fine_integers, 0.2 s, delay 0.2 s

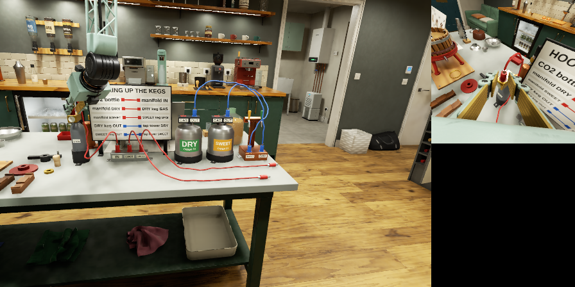R 215 551 260, -54 63 -56, 76 65 0, 31. Camera 614 -580 497, 18 93 -33, 98 -18 5
21504,55080,25988,-9212,-20049,-4931,3062

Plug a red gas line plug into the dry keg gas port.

22930,53888,27012,-9109,-20216,-4951,3059
